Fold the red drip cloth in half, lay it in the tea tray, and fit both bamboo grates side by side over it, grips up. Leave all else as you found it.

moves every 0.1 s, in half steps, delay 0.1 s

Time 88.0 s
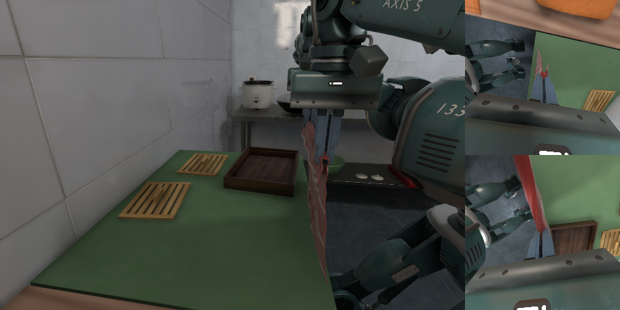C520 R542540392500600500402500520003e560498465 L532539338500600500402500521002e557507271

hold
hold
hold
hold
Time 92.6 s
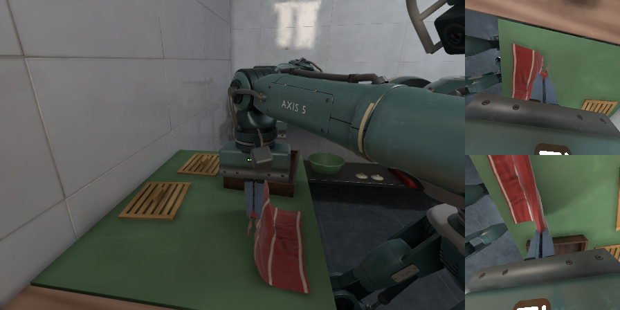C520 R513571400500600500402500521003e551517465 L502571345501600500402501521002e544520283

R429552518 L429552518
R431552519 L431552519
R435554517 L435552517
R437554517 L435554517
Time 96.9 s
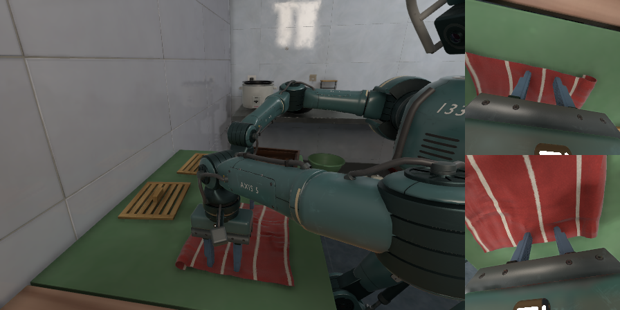C520 R503602404500600500403500523044e548532463 L491602349500600500403500523044e538535292

L500506500500498500490
L500506500500500500490
L500506500500500500490
R500508500500500498490 L498506500500500498490
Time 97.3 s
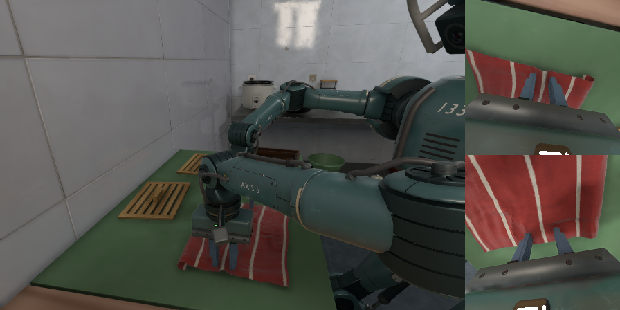C520 R503602404500600500402500522035e548532463 L491602349500600500403500522022e538536292

R500508500500498498490 L498506500500498498491
R500508500500498500490 L500506500500498500492
R502508500500498500490
R502508500500500498490 L500506500500500500495
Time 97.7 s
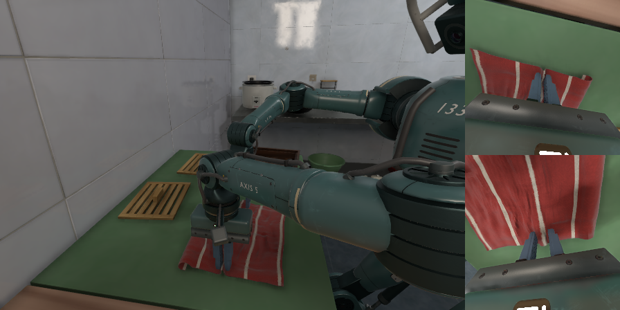C520 R503602403499600500402500521017e548532463 L491602349500600500402500521007e538536292

R502508500500500498492
R500508500500498500495
hold
hold
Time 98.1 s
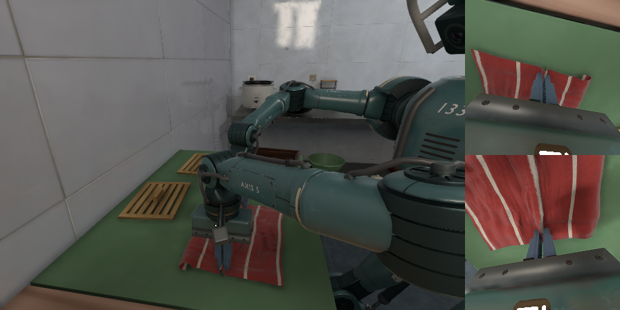C520 R503602403500600500402500521003e548532463 L491602349500600500402500521003e538536292

R500496502 L500494500
R500482502 L500480498
R498454500 L500452498
R500428500 L500428500
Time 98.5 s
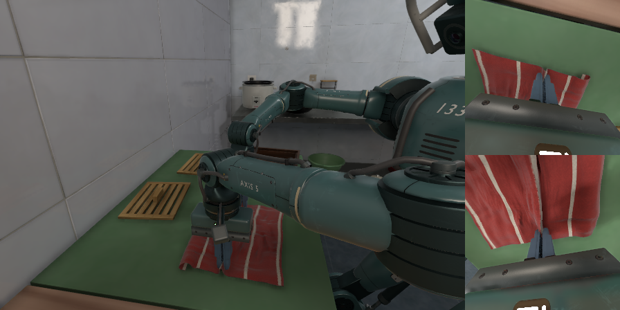C520 R503600404500600500402500521003e548530463 L491599349500600500402500521003e538534291

R500416500 L498416500e504456500
R498410500 L498412500
R498408500 L500408500
R500410500 L500410500
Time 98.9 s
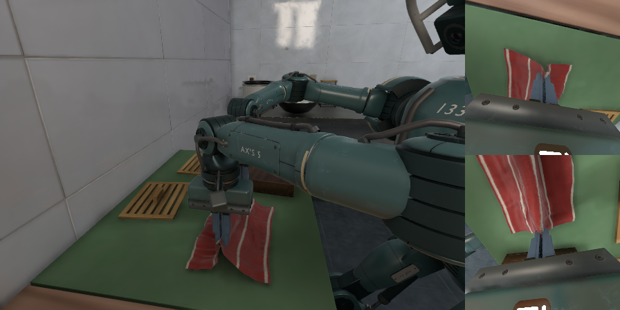C520 R503582404500600500402500520003e549522463 L491581349500600500402500521003e539525291

R500410500 L500410500500498500500
R494412502500498498500 L500412502500496500500e505454514
R480418507500490500500 L500418506500488500500
R463430514500480500500 L499428510500480500500
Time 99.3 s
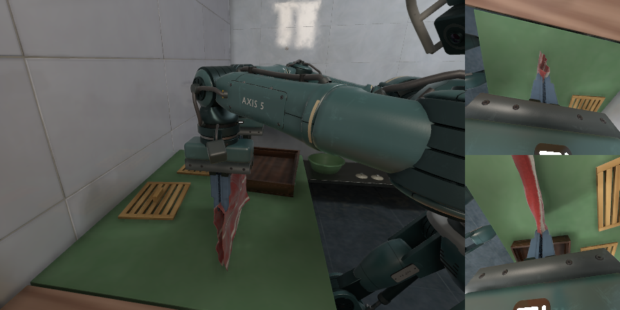C520 R502563404500600500402500519003e551514461 L491562349500600500402500519003e541516294

R447454519500472500500 L501454516500472498500
R439476521500466500500 L503476518500466500500
R441494521500468500500 L503494518498468500500
R447502517500472500500 L503502514500472500500
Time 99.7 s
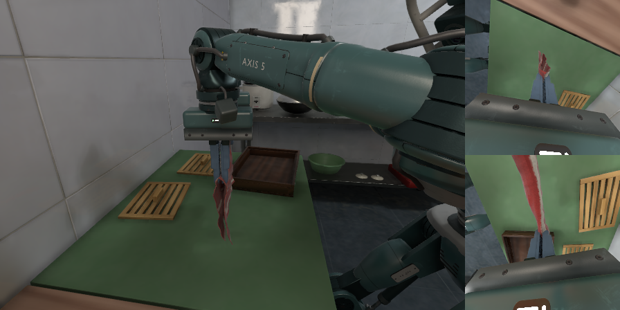C520 R491554408500600499400500498003e548513454 L492553353500600500400500498003e540513298

R461504512502480500500 L501504510500480500500
R478504509502486500500 L502504506500488500500
L502502504500494500500
R498502502500498502500
